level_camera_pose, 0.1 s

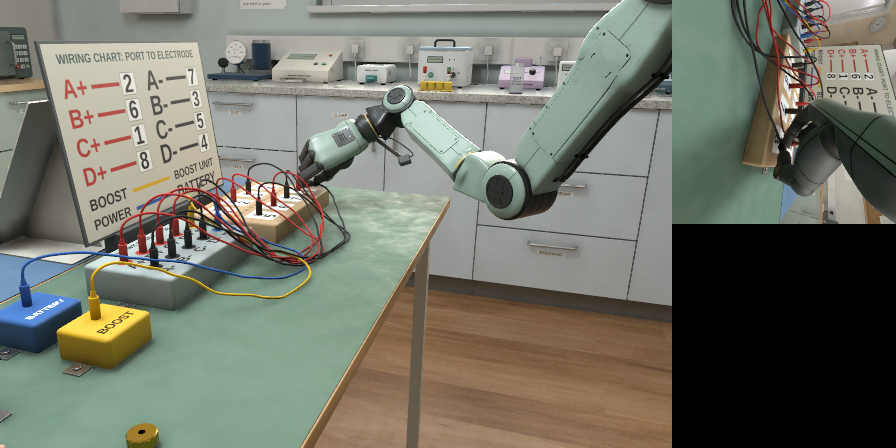R -55 310 1269, -49 70 51, -74 -3 -67, 0, tips 22 44 129, 26 69 131, 8 54 76, -14 51 68. Base. Camera 1084, 0 30 95, 100 -1 0
R486577567451570551426497433000t500500500i500500500m500500500r500500500 B500500500

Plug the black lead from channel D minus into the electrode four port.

R486572568451570551426497433001t501509495i501489495r500501499
